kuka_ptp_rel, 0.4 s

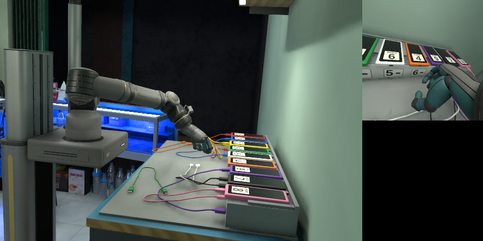R joints 73 75 85 126 57 -63 -66, 518 -11 944, 25 32 -92, 77 -63 -1, 13, tips 14 22 91, 14 57 92, 5 37 62. Torso joints 587. Base. Camera 618 -1150 1250, -16 97 -17, 98 17 6

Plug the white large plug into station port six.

PTP_REL {A1 -1.02, A2 1.38, A3 -2.02, A4 -0.36, A5 6.18, A6 13.13, A7 -24.40}
GRIP(12.5)
